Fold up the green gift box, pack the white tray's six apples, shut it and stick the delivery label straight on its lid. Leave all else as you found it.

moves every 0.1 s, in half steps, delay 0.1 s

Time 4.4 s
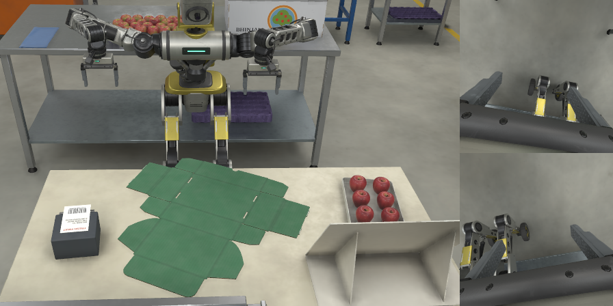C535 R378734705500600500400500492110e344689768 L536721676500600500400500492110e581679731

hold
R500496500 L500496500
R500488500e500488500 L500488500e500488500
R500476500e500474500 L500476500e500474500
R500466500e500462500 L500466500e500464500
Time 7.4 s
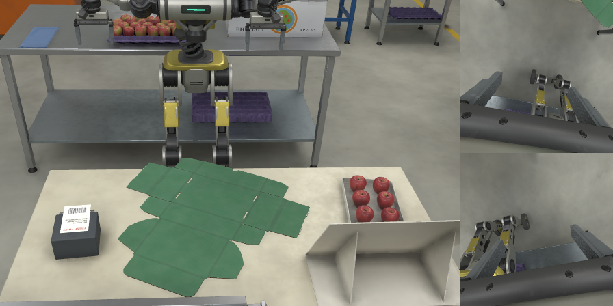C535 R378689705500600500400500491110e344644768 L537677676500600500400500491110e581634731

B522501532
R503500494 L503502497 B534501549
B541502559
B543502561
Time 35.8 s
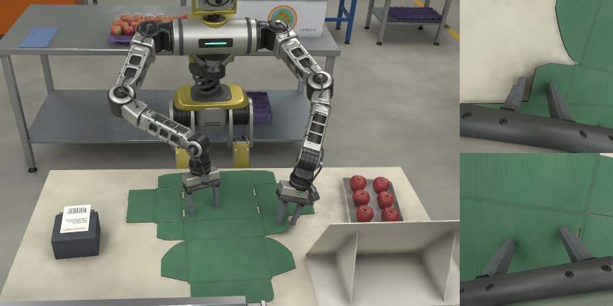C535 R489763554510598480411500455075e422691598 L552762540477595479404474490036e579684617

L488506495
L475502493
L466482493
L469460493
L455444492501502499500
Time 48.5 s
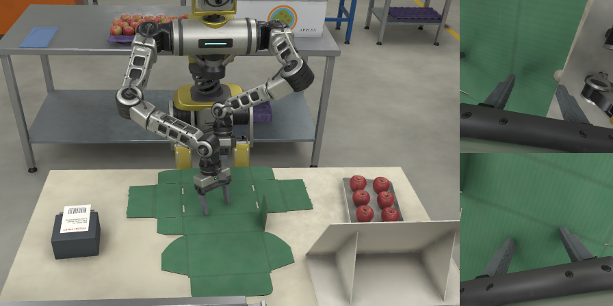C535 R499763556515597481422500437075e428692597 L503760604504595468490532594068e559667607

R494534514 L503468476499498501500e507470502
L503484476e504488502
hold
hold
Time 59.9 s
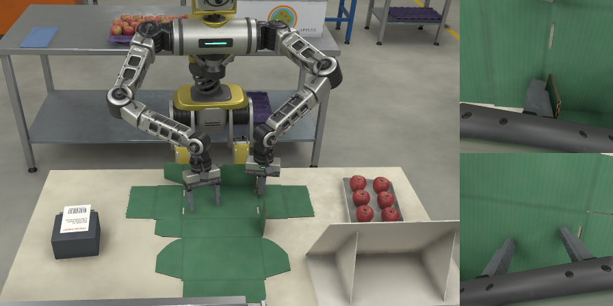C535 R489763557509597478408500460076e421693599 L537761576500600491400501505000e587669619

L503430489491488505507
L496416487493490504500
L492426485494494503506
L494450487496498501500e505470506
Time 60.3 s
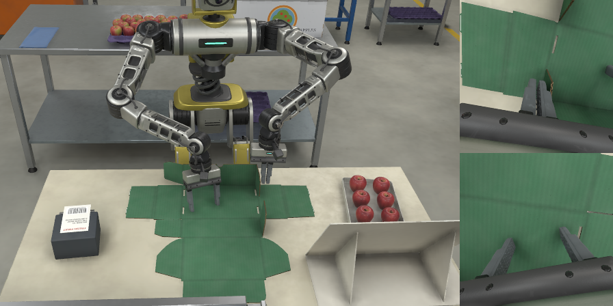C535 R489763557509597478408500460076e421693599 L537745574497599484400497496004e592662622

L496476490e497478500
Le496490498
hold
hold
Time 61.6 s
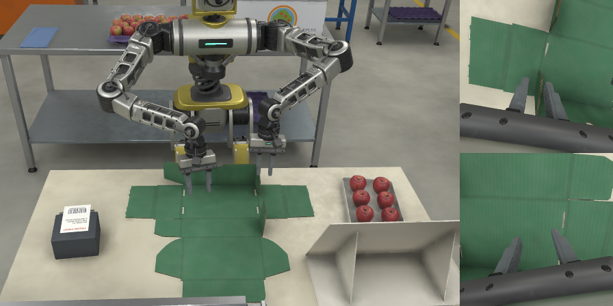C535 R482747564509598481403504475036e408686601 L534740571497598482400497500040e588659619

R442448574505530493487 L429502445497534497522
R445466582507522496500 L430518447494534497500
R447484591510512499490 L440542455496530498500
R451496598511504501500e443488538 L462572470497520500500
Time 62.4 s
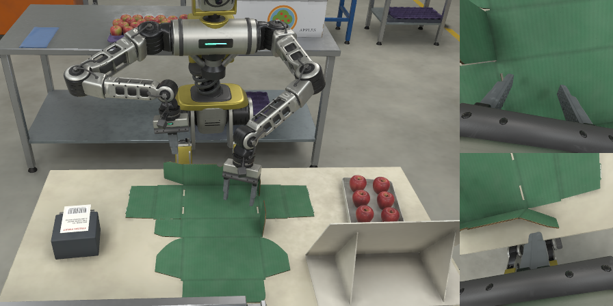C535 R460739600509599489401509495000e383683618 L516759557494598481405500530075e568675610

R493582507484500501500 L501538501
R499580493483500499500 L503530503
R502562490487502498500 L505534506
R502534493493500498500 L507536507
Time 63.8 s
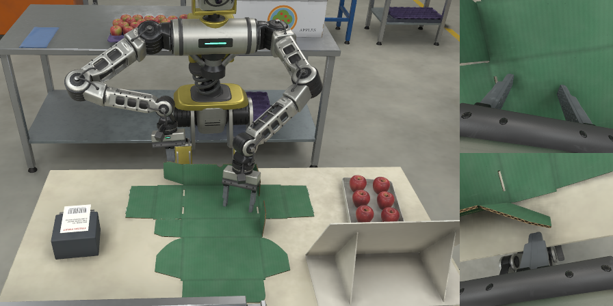C535 R459757602510597476401509495000e383691622 L516763557493598479405500530075e568676610

R508516479497500500500
R509528459494502500500
R495524440496502501500
R478512425
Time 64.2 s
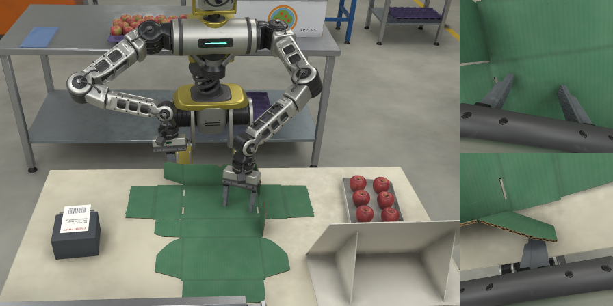C535 R459761595509596474400509496000e385692620 L516763557493598479405500530075e568676610

R487504414506500500500e505480482
R506504411511498501500e529486463
R534502421523498501500
R554502438531498502500
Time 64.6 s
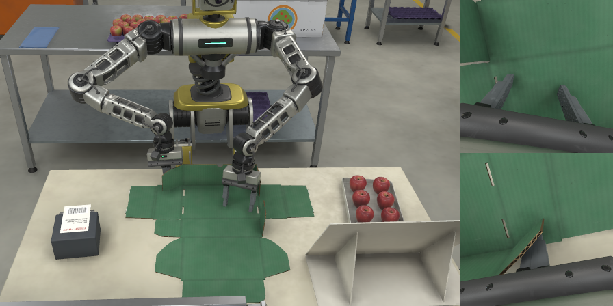C535 R462762576509599486400509496000e390690613 L516763557493598479405500530075e568676610

R570500461537496502500
R576500485535496503500
R576502512528498501500
R571502533518500500500
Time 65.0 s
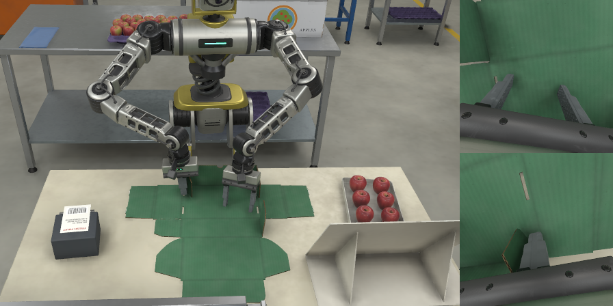C535 R476761574508599507400509495000e409692603 L516763557493598479405500530075e568676610

R552502545508500500500
R533502543
R516504526
R504504504
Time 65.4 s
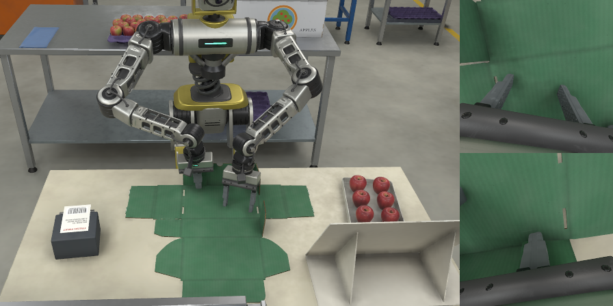C535 R484761582508599510400508495000e413694602 L516763557493598479405500530075e568676610

R488504478e497492497
R472504458e490488498
R452502449494500500500e474488504
R436504456486502499510e451486515
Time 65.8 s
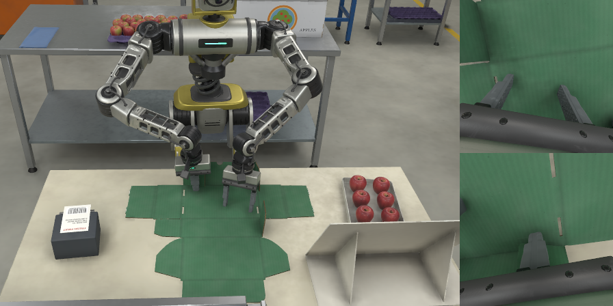C535 R476762575508599508400509495000e410693602 L516763557493598479405500530075e568676610

R424500466476502500507
R419496476470502500511
R421488461473502503500
R433484434478502506510
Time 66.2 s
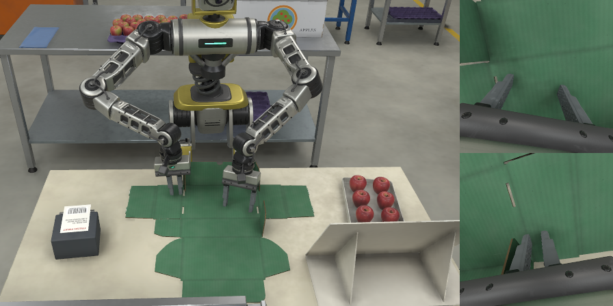C535 R461760569508599489400507495020e396689609 L516763557493598479405500530075e568676610

R458488409487500501500
R483498394494500497505
R497502389499500493500
R501502394500500492503e556498466
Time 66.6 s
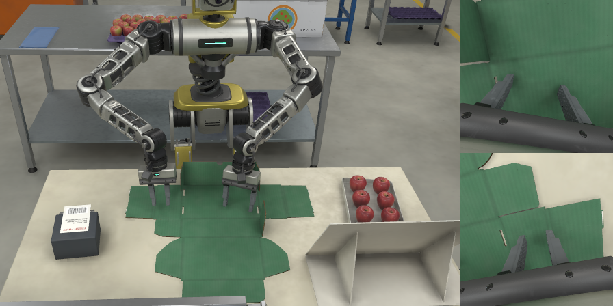C535 R455758548509598483400508495033e400688606 L516763557493598479405500530075e568676610

R502502412
R502502434500500497500
R503504465500500497500
R504504486
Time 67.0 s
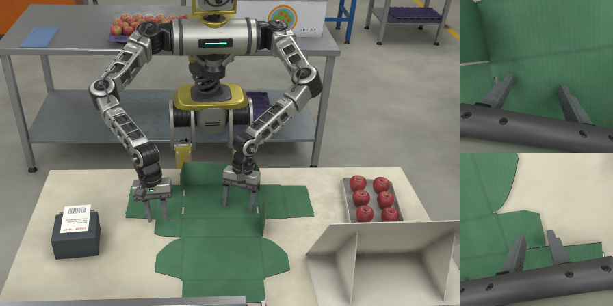C535 R455758534513598484401512495036e409688601 L516763557493598479405500530075e568676610

R502504496
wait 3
R500506497
hold
R501506499
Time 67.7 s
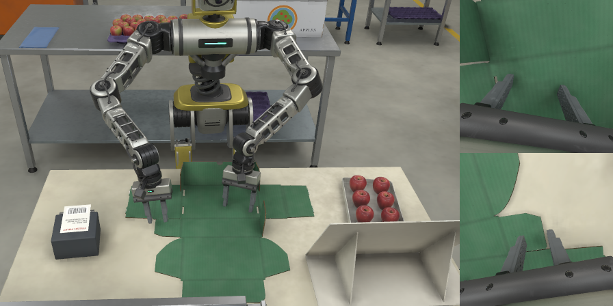C535 R455758534513598483401512495036e409688601 L516763557493598479405500530075e568676610

R501504499
hold
hold
R500514494
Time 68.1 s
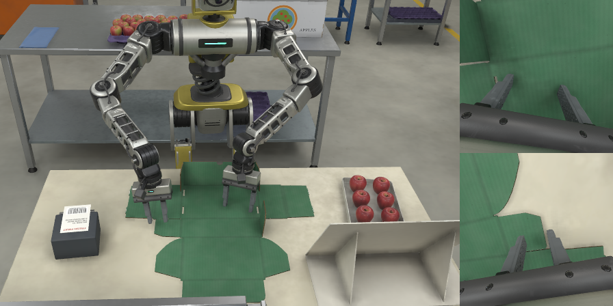C535 R455759534513598483401512495036e409688601 L516763557493598479405500530075e568676610

R500524494
R502528493
R502524493
R513514496 L503536506
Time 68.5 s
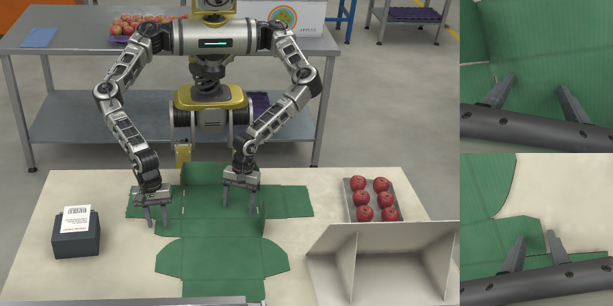C535 R455763533513598483401512495036e411690601 L516763557493598479405500530075e568676610

R523508498 L501536507
R523508498501500499500 L498536507
R517504498 L495536507
R520484498
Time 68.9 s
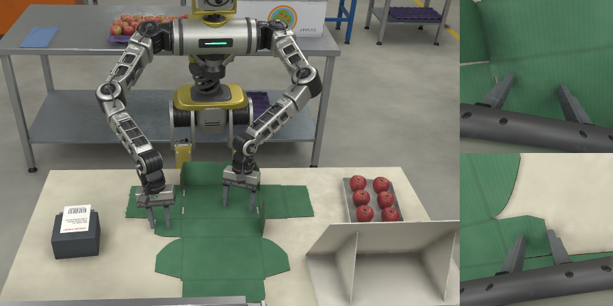C535 R457763533511598483401511496037e413690600 L516763557494598479405500530075e567677610

R527462500 L494536505
R537448499 L493536507
R540452499
R518476500501498489507 L498536507
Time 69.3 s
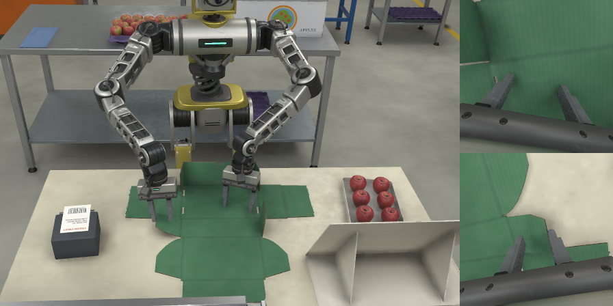C535 R460753533510598483401510496038e413686599 L516763557494598479405500530074e567677610

R490504498501498483500 L504536507
R473530497501500483500
R472540496501500486500 L507536507
R482546495502500487500e492514510
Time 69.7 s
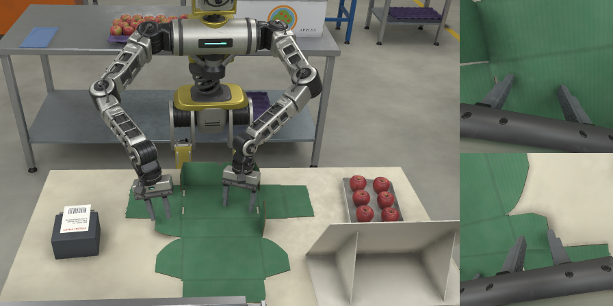C535 R456756533521596484402521495036e408690602 L516763557493598479405500530074e568677610

R489544497502500490500e500514506
R496528498500500494500
hold
R500506497
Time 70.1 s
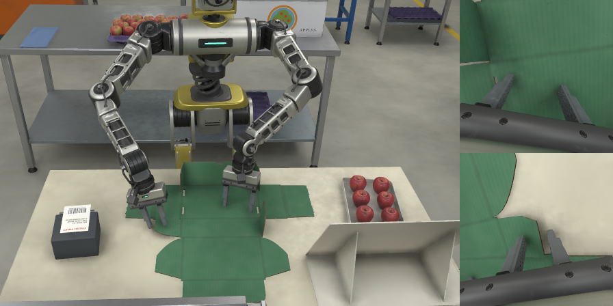C535 R455762533526595484404526495036e407691603 L516763557493597479405500530074e568677610

hold
R502506496
R513504496
R526500496
R530482497
R528460499
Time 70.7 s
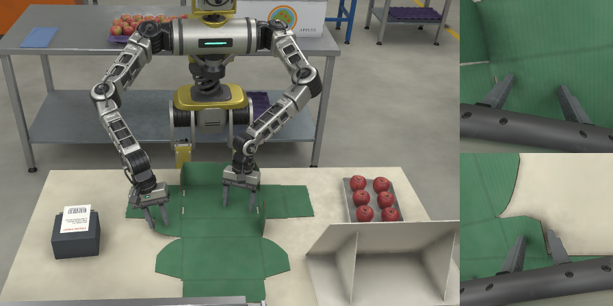C535 R458760533525595484403525496037e409691602 L516763557493598479405500530074e568677610

R545444499501498501500
R565446500500498506494
R591466502497500503500
R596490502493502498500
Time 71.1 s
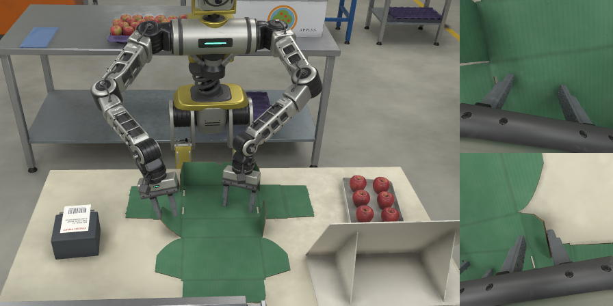C535 R470749534523596483403522495032e414687599 L516763557493597479405500530074e568677610

R598518503496502490500e550512490
R591540502500500482500e550524495
R565554500501500483500
R538552501501500489500
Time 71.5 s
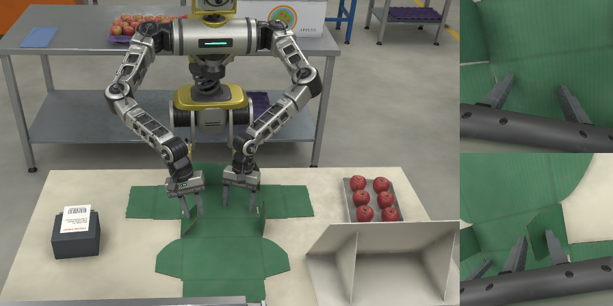C535 R487754535531593481405530495032e424691598 L516763557493597479405500530074e568677610

R517532498500500494500
R504508496
R491482490496502504500
R475462482491504511500
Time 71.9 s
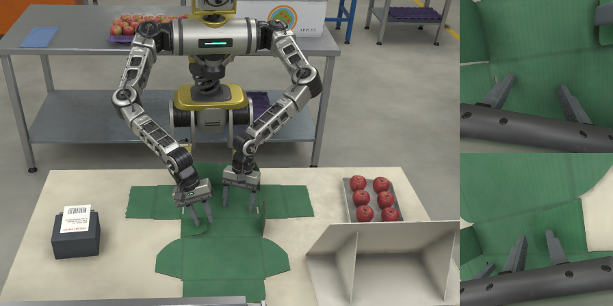C535 R490759535534592481406533495031e425692598 L516763557493597479405500530074e568677610

R452456474485504519500
R438464470483504526500
R440480473486502526500
R454496482492502521484
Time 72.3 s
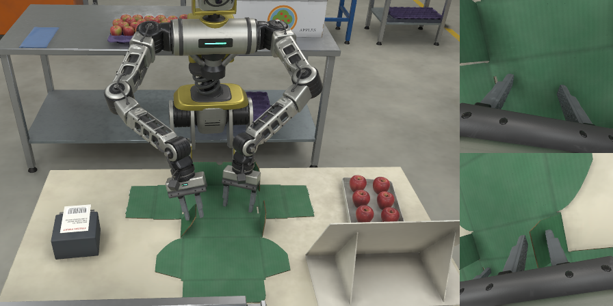C535 R478749529516593468401516495031e419686597 L516763557493597479405500530074e568677610

R469508487496500517500
R479512489499500511470
R485510489500500508500
R492512488500500506500
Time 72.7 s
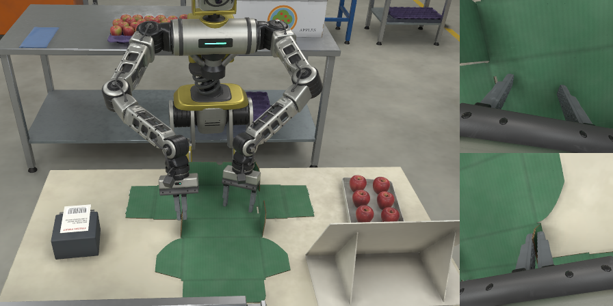C535 R472750528507594466400506495003e419686597 L516763557493597479404500530074e568677610

R495512488500500506500
hold
hold
hold
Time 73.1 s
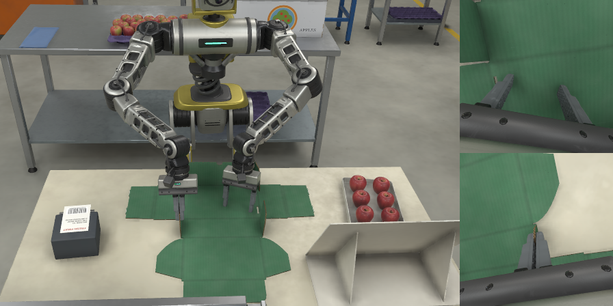C535 R472750528505594466400504495002e420685597 L516763557493597478404500529074e568677610

hold
R495498510504500504500e493488498
R496486531508500506500e483480499
R499476552514504509500
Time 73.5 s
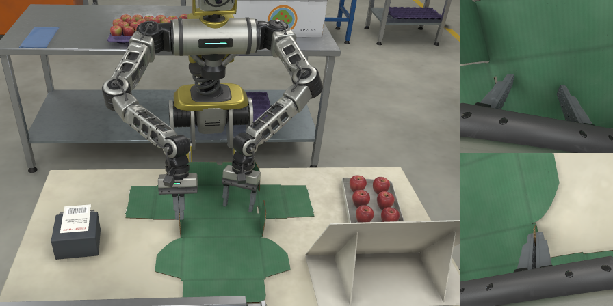C535 R472748530504594467400502495003e418684597 L516763557493598479405500530074e568676610

R499476568516506512500
R505486574518506508500
R506498578518508505500 L508536503
R509514578517512501500
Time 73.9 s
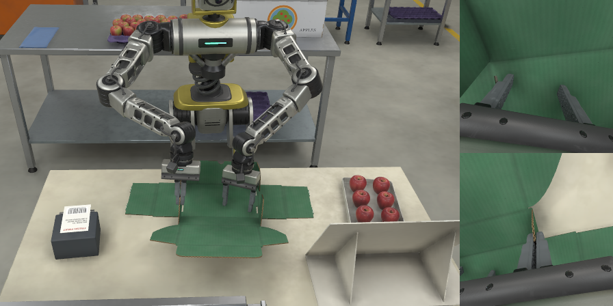C535 R472744546495596474400496503003e415682597 L515763558493598480405500532074e568676610

R510530577513514496500e483512508
R511544569512514492500
R509550554511514488500
R505556533512508489500
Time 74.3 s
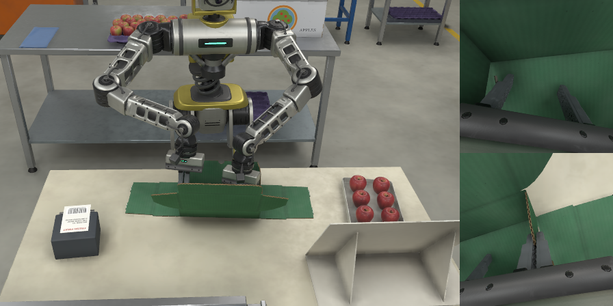C535 R473749558495597477401498512004e411684599 L515763558493598479405500532074e568677610

R504560513512504492500
R503566500512500495500
R502570493509500495500
R503564492
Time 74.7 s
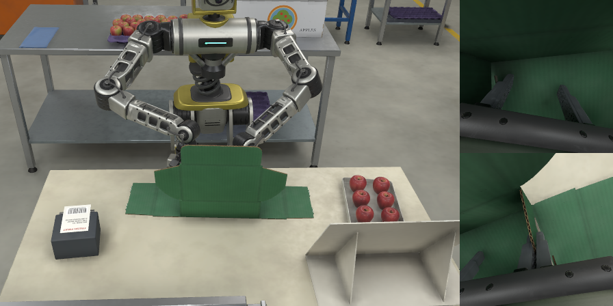C535 R473756559495598481401498513003e412688600 L515763557493597479405500530074e568677610

R500558492506498495500
R499554493
R496546493
R497540494
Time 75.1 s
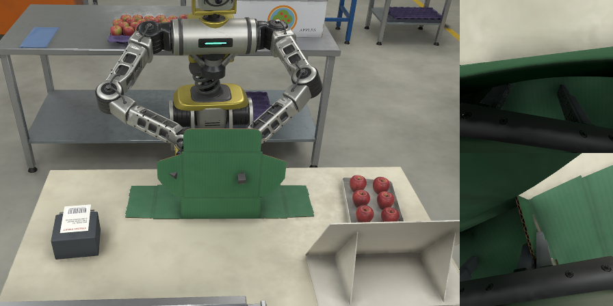C535 R474761559498598482401501513003e413690600 L516763557493597478404500529074e568677610

hold
hold
R496534496
L505532506504500499485
L508514506501494499500
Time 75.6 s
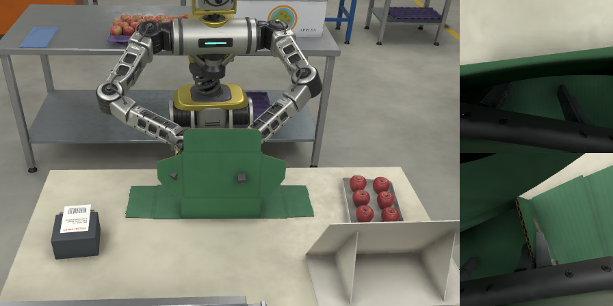C535 R474761559498598482401500513002e413691600 L516763557493597478404500529074e568677610

L507490505499488501477e511480501
L507468499496484501500
L504454499493482501492
L509470513491482502500
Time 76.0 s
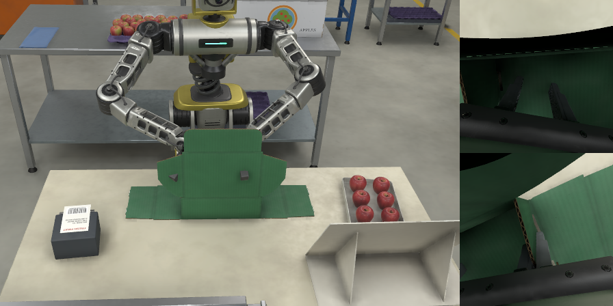C535 R474762558498598482401501512002e413691600 L517757558495596474402500518036e571671611

L517490528487482504486
L526500547483478505500
L527502557478476506492
L524500551480478507500
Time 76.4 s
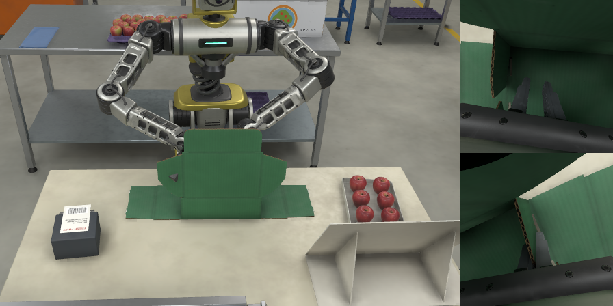C535 R474762558498598482401501512002e413691600 L521755566496593463400498505014e581669615

L518504535486482505500
L507514505493490504500e507510505
L498526477499496501500e485512492
L491530460e475516487
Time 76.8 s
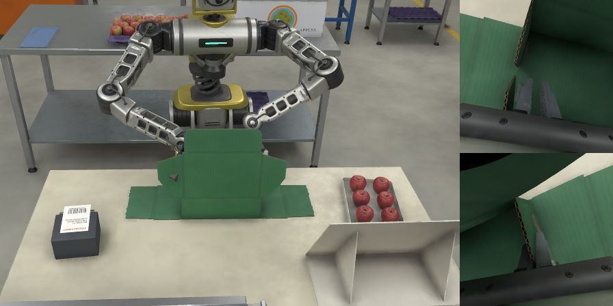C535 R474762558498598482401501512002e413691600 L524756571497589454400494495014e583671616

R496530501501500501500 L487530455e467518484
R494530500494500503500 L486530461
R494530500487500504500 L487528468
R494530500479500503500 L492520483
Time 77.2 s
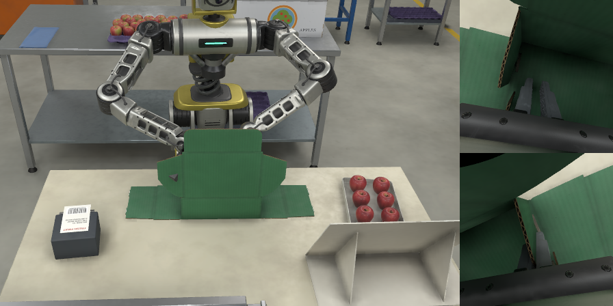C535 R474762558498598480401500513003e413691601 L521760562498589455400495495014e577674613

R497528500473500506500e494510505
R497528503474498504500e496508504
R497526503481498503500 L497508494
R497526503487498504500 L497488494503500503500
